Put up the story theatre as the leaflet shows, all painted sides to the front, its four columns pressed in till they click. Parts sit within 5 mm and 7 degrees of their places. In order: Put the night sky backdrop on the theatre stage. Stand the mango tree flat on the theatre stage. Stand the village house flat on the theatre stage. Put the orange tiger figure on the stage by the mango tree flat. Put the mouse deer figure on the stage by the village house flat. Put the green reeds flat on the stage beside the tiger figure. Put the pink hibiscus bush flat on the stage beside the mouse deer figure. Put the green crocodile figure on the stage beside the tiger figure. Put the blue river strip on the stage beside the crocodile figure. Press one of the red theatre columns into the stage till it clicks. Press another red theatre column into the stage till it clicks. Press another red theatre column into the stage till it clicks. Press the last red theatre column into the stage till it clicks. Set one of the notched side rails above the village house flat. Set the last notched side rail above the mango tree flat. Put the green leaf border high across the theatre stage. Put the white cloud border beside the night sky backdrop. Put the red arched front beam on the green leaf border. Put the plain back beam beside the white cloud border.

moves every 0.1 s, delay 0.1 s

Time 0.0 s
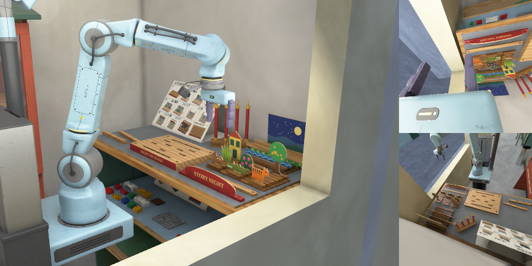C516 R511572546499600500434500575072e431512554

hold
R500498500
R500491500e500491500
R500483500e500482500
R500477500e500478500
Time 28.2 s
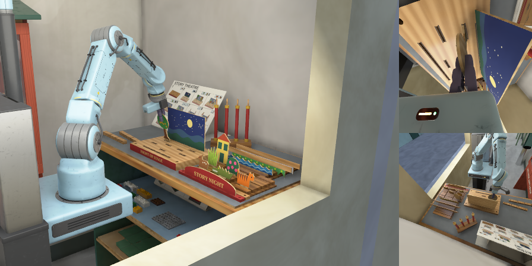C516 R463610696514598511575482563002e423521629

R509500507492500510500
R508501507492500509500
R505505505495500505500
R502508502
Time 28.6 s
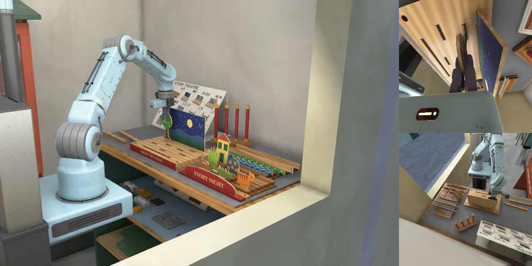C516 R467611700501600500576500564002e431529634

R501507501
R501506500
R500504500
hold
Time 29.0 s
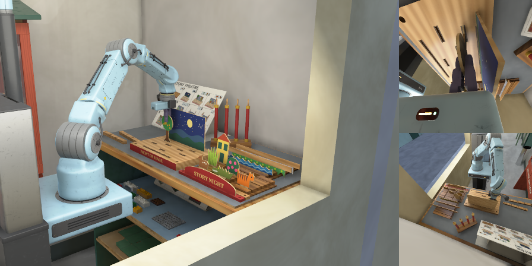C516 R467614700500600499576500564002e431530634

hold
R501501500500500500510
R501501500500500500503
R500497500
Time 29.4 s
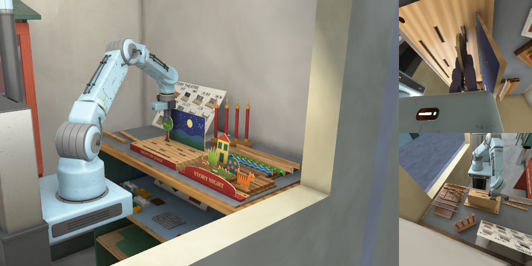C516 R467614700500600499577500564010e431530635

R500490501
R501481501
R501472500
R505464495500500500522
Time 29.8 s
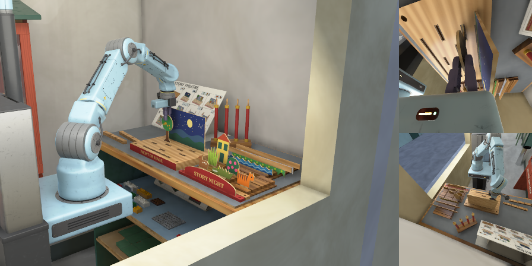C516 R467608700500600499577500564008e431528633

R512460488
R522467479
R530481472
R536494467
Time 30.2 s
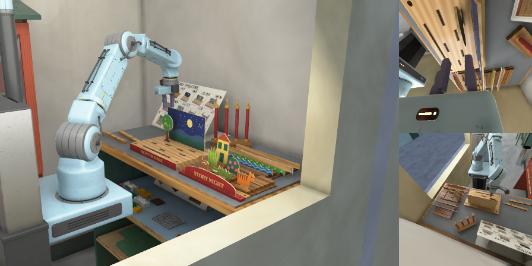C516 R474593694501600500577500564030e434521625

R538501465
R537504464
R536504465
R537504465
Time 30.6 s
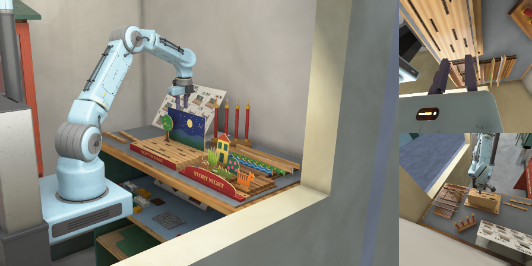C516 R491593678500600500576500564030e441517618

R538504464
R538504464
R537504464
R537504464e523500484
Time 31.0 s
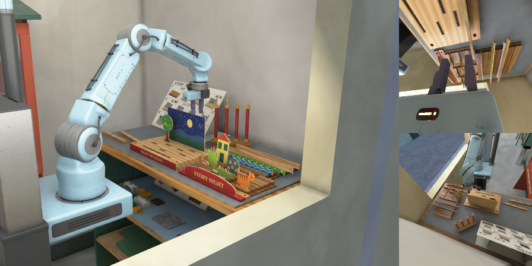C516 R507595662500600500576500565030e450516612

R538504465
R536506467
R533511469500499500500
R525516476
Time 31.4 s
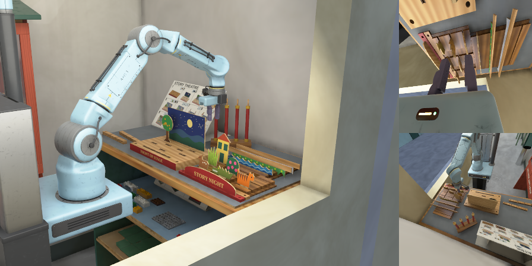C516 R523598647500600500576500565030e460518606

R514520486
R505518495
R501509499
hold
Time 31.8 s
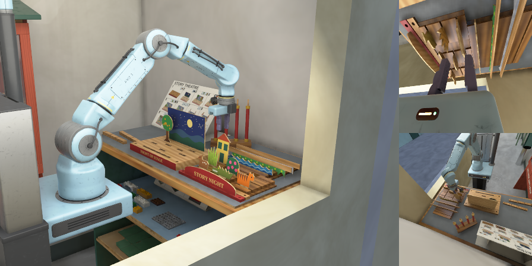C516 R529605641500600500576500565030e463521606

hold
hold
R500511499500501500500
R499522497
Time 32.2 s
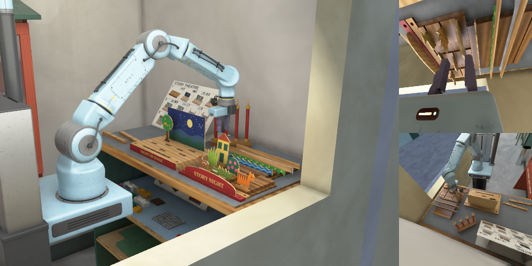C516 R529605642500600500576500565030e464521606

R497523496
R495516495
R493510494
R492506494
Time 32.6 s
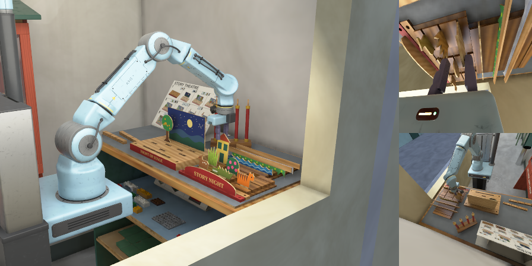C516 R527614640500600500576500564030e464522606

R494502496
hold
hold
R501500500500500500470
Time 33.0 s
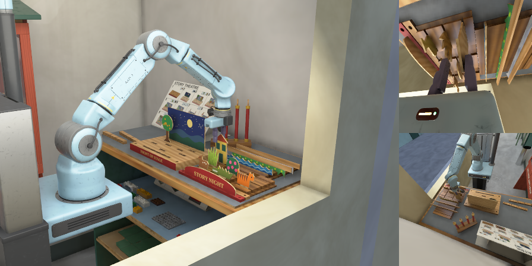C516 R525615638500600500576500565030e463521606

hold
hold
hold
hold
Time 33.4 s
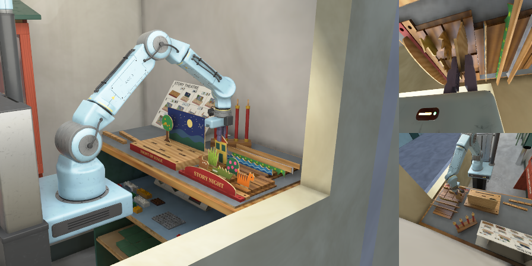C516 R525615638500600500576500565003e464521606

hold
hold
hold
R500490500
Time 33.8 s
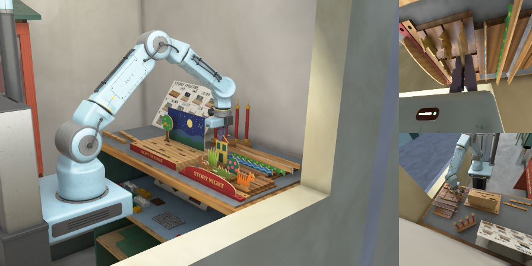C516 R525615638500600500576500565002e464521606

R499480500
R498473501
R494472503501500499500
R479483510504500496500
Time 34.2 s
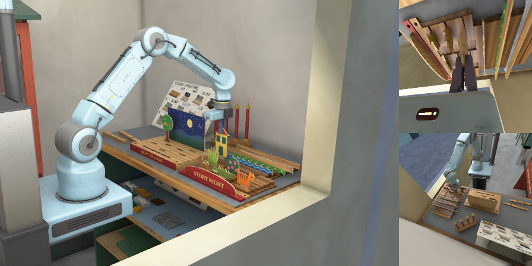C516 R524605639501600501576499564002e460517604

R464495517506500493500
R457501521507500491500
R457502521508500491500
R457502520508500491500
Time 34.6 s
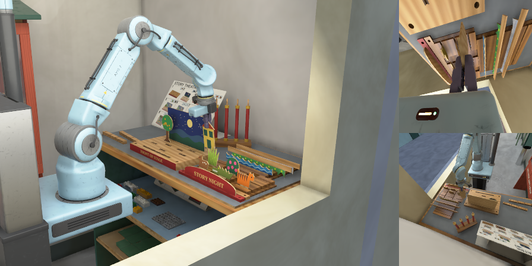C516 R507604647513598511575483564002e445508602

R458502520507500491500
R459503520507500492500
R463503518507500493500
R474508513505500495500
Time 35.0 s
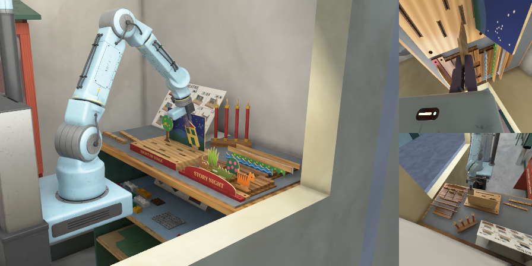C516 R489605656526594522572466561002e431503602

R484513508503500497500
R494510504501500498500
R498503501
hold
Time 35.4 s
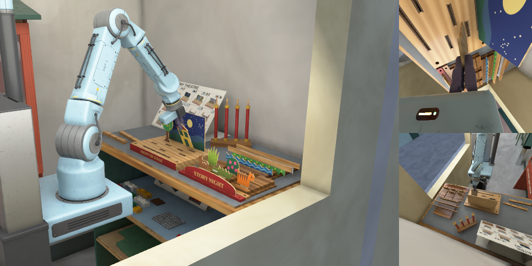C516 R485609658529593524571462560002e429504605

hold
R504502503
R508503507500500501500
R508505507
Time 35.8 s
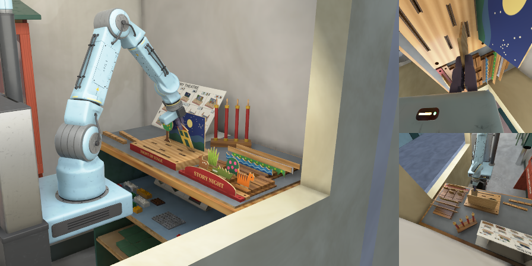C516 R487610659528593524571463560002e430505606

R506505505
R502504503500499500500
hold
R499501498
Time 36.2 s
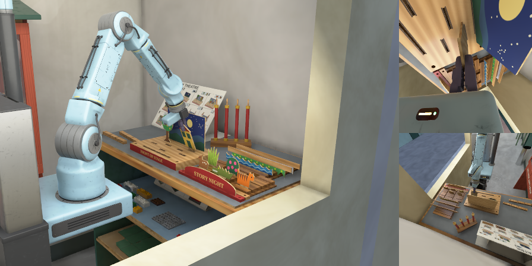C516 R488611661528593524571463560002e432506607

R499502498
R502500501496500504500
R506498505493500508500
R508498507491500510500
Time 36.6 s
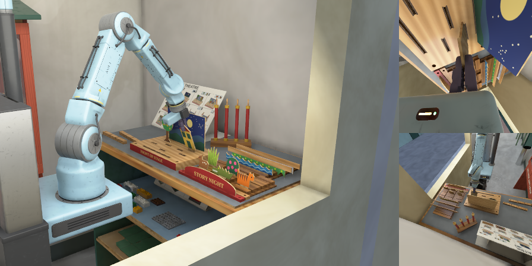C516 R489611661522596519573470562002e434508609

R508499507491500510500
R508499507492500509500
R508500507492500509500
R509501508492500510500
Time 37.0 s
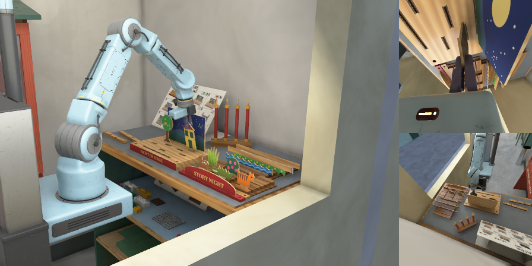C516 R493610665508599507576489565002e440513614

R508501507492500509500
R506504505495500506500
R502507502
R501508500
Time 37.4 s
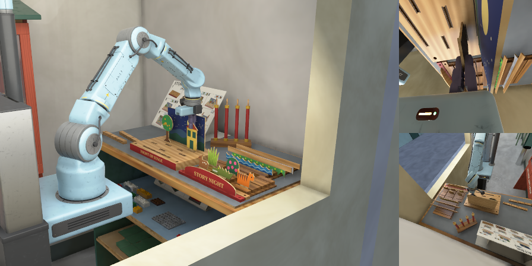C516 R495612667499600499576501565002e445519618

R500506500
R500504500
hold
hold
R500501500500500500510
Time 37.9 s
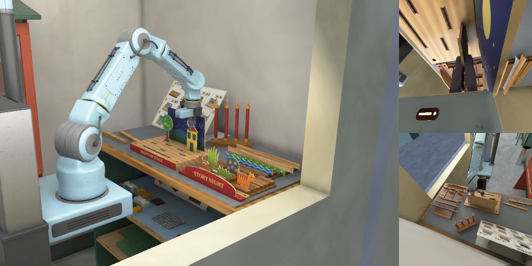C516 R495613667499600499576501565002e446520619

R500501500500500500503
R501498500
R501491501
R501482501
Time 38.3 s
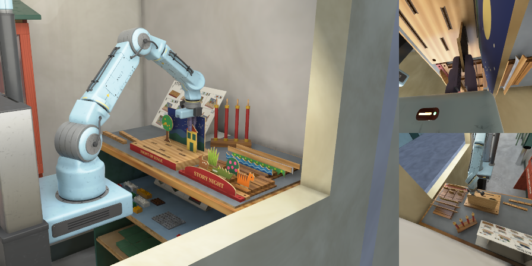C516 R496613667499600499576501565008e445519619

R500472500
R505473491501500500515
R513483476503500502500
R521496464504500504500
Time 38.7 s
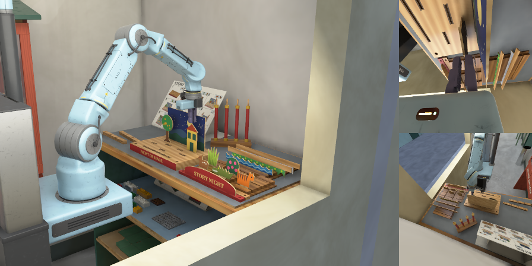C516 R497602664499600500576500565010e445515613

R524505460504500504500
R524509459505500504500
R524510458505500504500
R525510456504500504500e524499474
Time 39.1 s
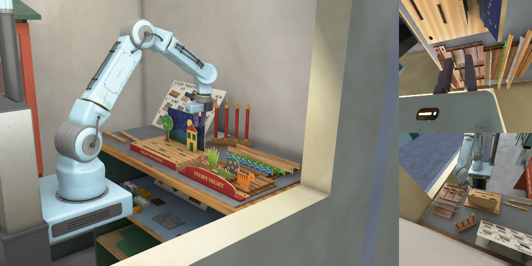C516 R507605647493599508576501565023e454512602

R524511458504500504500
R524511458505500504500
R524511457505500504500
R525510457505500504500
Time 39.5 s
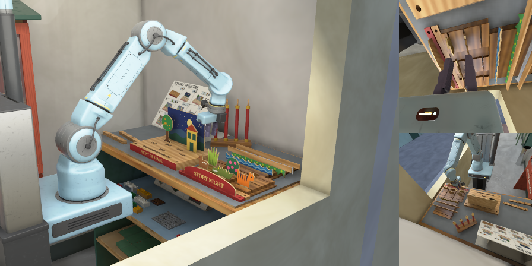C516 R518609628487598515576500565023e465513591

R525510457504500504500
R524510458504500504500
R524511458505500504500
R524511458505500504500
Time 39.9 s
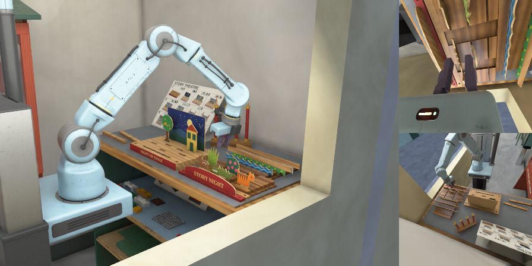C516 R529614609481596522576501565023e476518580

R524510457504501504500
R524510459504501503500
R522510461504500503500
R519508466504500503500
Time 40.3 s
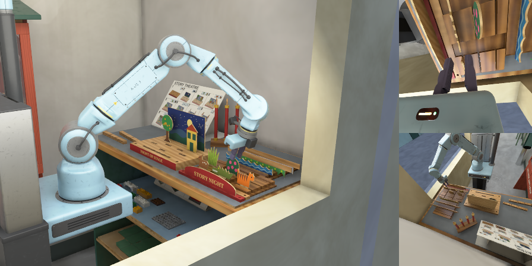C516 R539618590476593528576500565023e486526569

R515506473503500503500
R510505483502500502500
R504502493
hold
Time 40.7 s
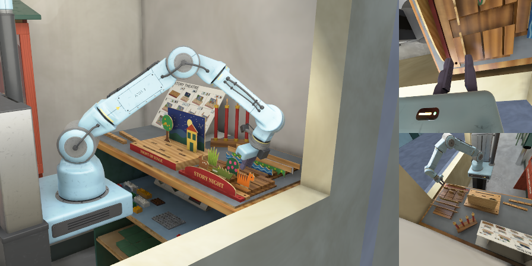C516 R545621580472590532576500565023e491530564

R500500500
hold
R500505500
R501514501
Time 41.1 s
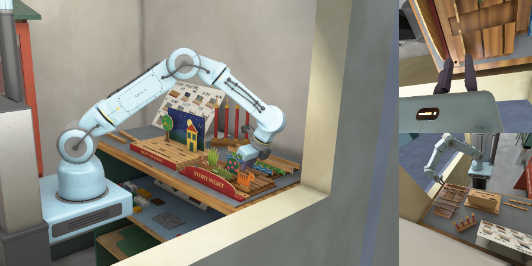C516 R545621580472591532576500565023e491531564

R501521500
R501522500
R498519498
R496513496
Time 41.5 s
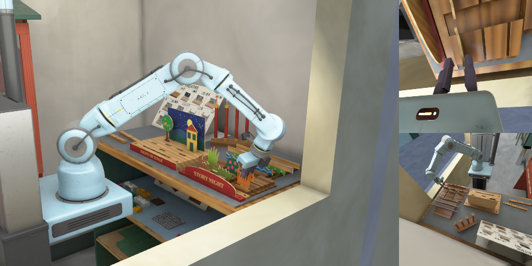C516 R545630580472590532576500565023e494535564

R495507496
hold
hold
hold
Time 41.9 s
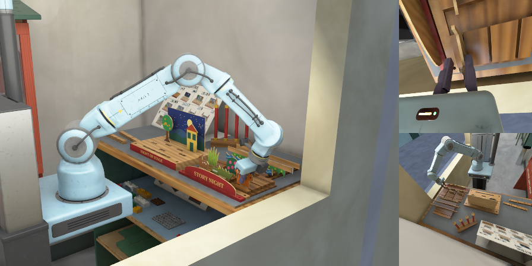C516 R544632579472591532576500565023e494535563

R500500500500500500477
hold
hold
hold
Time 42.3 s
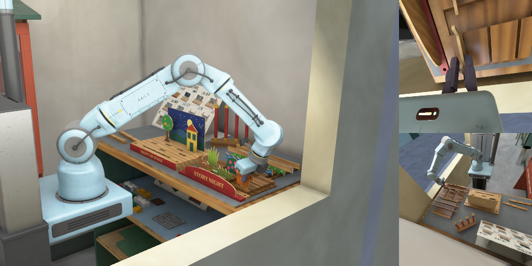C516 R544632579472591532576500565003e494535563

hold
hold
hold
hold
R500490500
